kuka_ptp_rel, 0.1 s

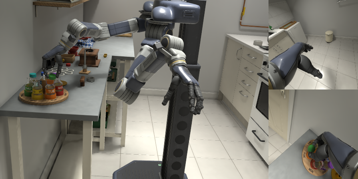R joints -26 81 -68 46 40 -73 62, 553 246 143, -3 13 -99, 98 19 0, 14, tips 15 26 124, 16 66 126, 6 45 62, -10 42 56, -22 41 51. L joints 51 43 49 119 -30 -93 13, 63 646 185, 24 34 -91, 64 -76 -12, 96, tips 15 12 123, 21 -106 124, 4 -106 125, -13 -107 122, -28 -104 102. Torso joints 589. Base. Camera 289 1512 546, -8 -94 -34, -100 6 7

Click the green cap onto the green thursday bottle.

R: PTP_REL {A1 -0.29, A2 1.02, A3 0.41, A4 -4.95, A5 1.23, A6 2.05, A7 -4.72}
R: GRIP(0.4)
